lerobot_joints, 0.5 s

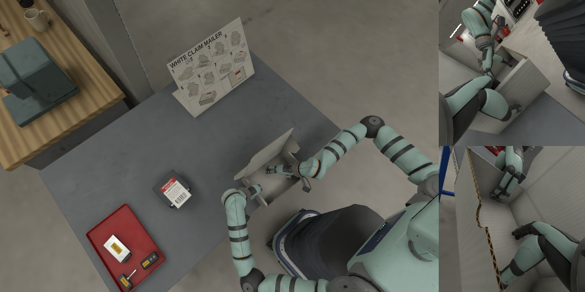R joints 82 37 -77 109 61 -78 89, 492 32 813, 3 1 -100, 85 52 3, 81, tips 12 -10 102, 18 89 104, 3 89 105. L joints 47 46 -21 93 125 -103 -26, 502 178 828, -1 -10 -99, 7 99 -10, 4, tips 14 -32 103, 17 -49 105, 4 -49 105. Torso joints 175. Base. Camera 462 416 1887, 27 -24 -93, -65 -76 0
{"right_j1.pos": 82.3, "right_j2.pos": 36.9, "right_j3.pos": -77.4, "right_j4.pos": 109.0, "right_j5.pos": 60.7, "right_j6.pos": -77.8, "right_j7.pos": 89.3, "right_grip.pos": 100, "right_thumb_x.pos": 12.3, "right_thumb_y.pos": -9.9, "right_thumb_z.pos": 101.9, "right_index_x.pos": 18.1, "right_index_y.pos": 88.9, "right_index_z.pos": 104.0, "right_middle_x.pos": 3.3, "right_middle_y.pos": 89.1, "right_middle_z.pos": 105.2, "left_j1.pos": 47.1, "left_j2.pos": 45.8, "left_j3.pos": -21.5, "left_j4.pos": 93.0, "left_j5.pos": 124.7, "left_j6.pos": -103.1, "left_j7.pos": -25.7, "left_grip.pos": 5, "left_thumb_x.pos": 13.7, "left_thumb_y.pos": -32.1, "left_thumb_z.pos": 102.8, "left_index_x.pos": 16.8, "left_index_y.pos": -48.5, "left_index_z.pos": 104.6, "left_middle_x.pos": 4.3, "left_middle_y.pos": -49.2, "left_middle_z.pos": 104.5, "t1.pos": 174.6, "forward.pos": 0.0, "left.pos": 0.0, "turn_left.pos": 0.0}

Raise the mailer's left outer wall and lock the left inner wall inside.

{"right_j1.pos": 81.5, "right_j2.pos": 36.6, "right_j3.pos": -78.0, "right_j4.pos": 107.8, "right_j5.pos": 60.6, "right_j6.pos": -76.6, "right_j7.pos": 88.1, "right_grip.pos": 89, "right_thumb_x.pos": 10.3, "right_thumb_y.pos": -4.0, "right_thumb_z.pos": 102.8, "right_index_x.pos": 17.7, "right_index_y.pos": 88.6, "right_index_z.pos": 104.1, "right_middle_x.pos": 5.1, "right_middle_y.pos": 76.3, "right_middle_z.pos": 107.3, "left_j1.pos": 54.6, "left_j2.pos": 50.1, "left_j3.pos": -25.6, "left_j4.pos": 96.4, "left_j5.pos": 127.4, "left_j6.pos": -106.0, "left_j7.pos": -16.5, "left_grip.pos": 12, "left_thumb_x.pos": 13.4, "left_thumb_y.pos": -28.2, "left_thumb_z.pos": 102.9, "left_index_x.pos": 17.1, "left_index_y.pos": -53.0, "left_index_z.pos": 104.9, "left_middle_x.pos": 4.3, "left_middle_y.pos": -54.3, "left_middle_z.pos": 104.7, "t1.pos": 173.7, "forward.pos": -0.2, "left.pos": -0.1, "turn_left.pos": 0.0}
